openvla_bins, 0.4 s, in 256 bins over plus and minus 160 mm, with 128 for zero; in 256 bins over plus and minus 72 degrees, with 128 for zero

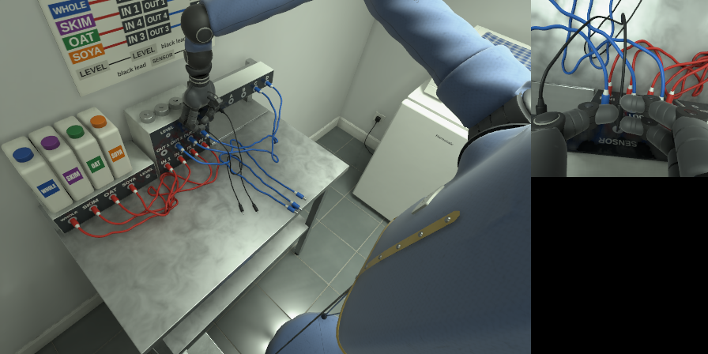R -222 -179 1057, -13 61 78, -63 56 -54, 2, tips 0 -13 159, 15 10 161, -15 12 160. Base. Camera 898, 10 -63 -77

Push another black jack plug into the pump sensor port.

130 128 127 128 128 128 0 128 125 130 128 130 130 128 130 130 128 128 128
